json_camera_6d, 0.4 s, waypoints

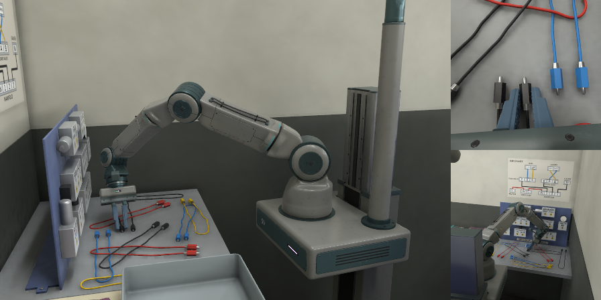R -330 239 1331, 17 96 -24, -94 9 -32, 14. Base. Camera 555, -1 -97 -23
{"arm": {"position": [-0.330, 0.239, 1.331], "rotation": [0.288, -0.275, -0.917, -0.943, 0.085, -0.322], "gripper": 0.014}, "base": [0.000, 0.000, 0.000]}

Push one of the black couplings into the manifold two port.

{"arm": {"position": [-0.332, 0.217, 1.330], "rotation": [0.285, -0.277, -0.917, -0.945, 0.081, -0.318], "gripper": 0.000}, "base": [0.000, 0.000, 0.000]}
